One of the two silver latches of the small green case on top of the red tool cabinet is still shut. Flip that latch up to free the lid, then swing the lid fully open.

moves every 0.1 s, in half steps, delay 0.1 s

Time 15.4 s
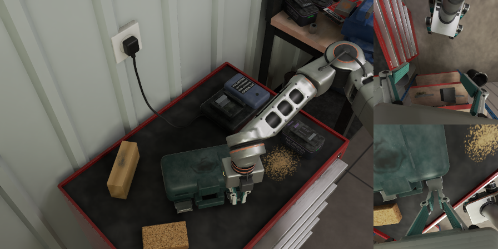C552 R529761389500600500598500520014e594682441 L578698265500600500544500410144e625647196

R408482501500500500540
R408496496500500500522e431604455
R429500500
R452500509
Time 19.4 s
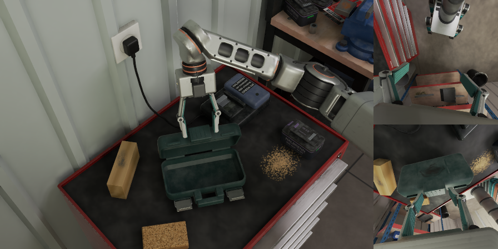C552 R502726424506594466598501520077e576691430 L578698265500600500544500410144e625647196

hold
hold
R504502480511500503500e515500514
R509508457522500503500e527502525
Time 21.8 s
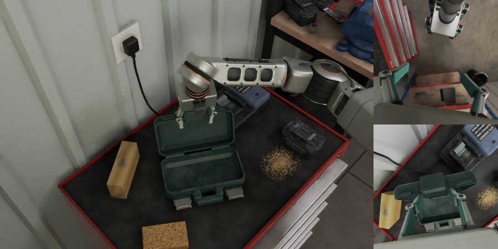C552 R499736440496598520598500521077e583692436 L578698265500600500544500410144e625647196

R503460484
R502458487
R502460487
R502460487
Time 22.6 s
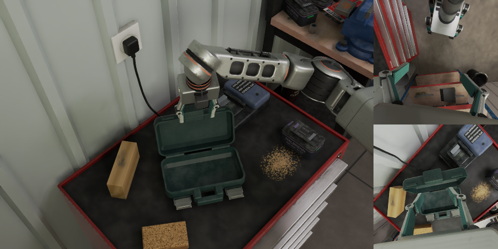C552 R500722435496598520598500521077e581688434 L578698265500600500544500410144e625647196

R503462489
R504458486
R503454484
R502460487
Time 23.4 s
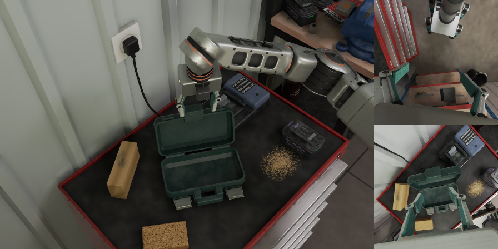C552 R501711431496598520598500520077e580680432 L578698265500600500544500410144e625647196

hold
hold
R498520507
R495552518e509516510
R493586530e513528515
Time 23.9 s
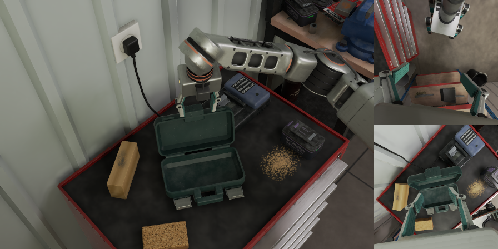C552 R500713432496598520598500520077e580680432 L579698265500600500544500410144e625647196

R493608536e521534518
R492608534
R493594532
R494566527
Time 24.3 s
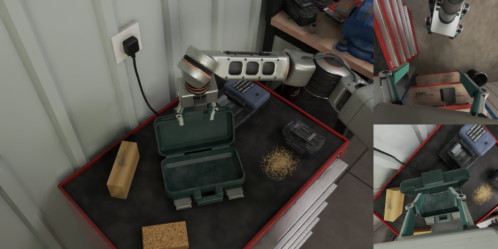C552 R499730437496598520598499520077e583685435 L578698265500600500544500410144e625647196

R494540527
R496520527
R495510525
hold
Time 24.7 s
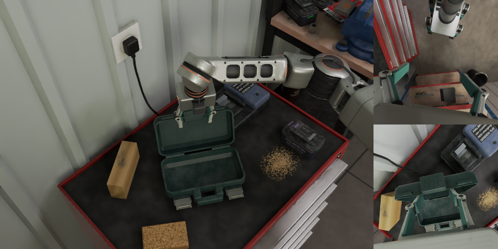C552 R498737442496598520598500520077e584687436 L578698265500600500544500410144e625647196

R497498505
R501476489
R503444478
R506412467
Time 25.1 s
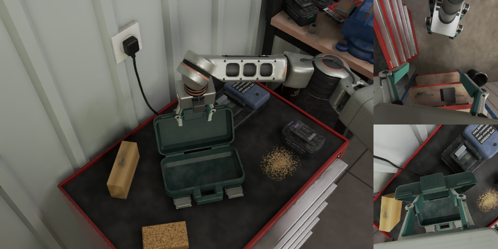C552 R498736443496598520598500520077e584687436 L578698265500600500544500410144e625647196

R509390461
R509392463
R507408468
R503438478
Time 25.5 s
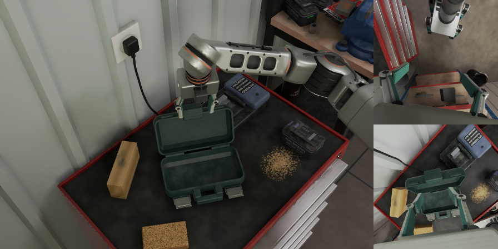C552 R499718437495598520598501521077e582683434 L578698265500600500544500410144e625647196

hold
R501490497
hold
hold
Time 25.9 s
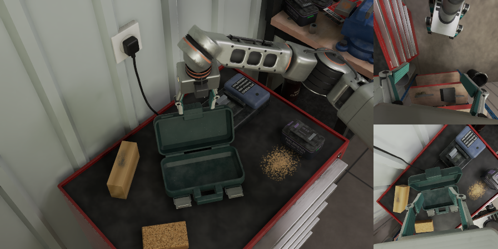C552 R500712435496598520598500520077e580679432 L578698265500600500544500410144e625647196

hold
hold
hold
hold
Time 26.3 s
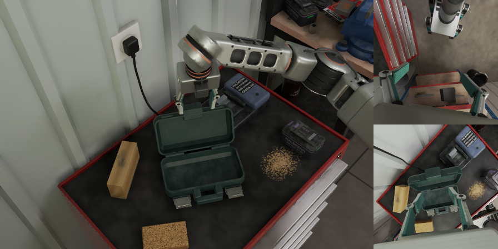C552 R500712435496598520598500520077e580679432 L578698265500600500544500410144e625647196

hold
hold
hold
hold
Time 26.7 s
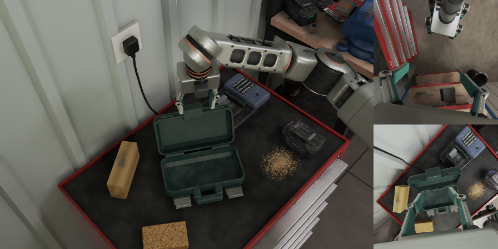C552 R500712435496598520598500520077e580679432 L578698265500600500544500410144e625647196

done
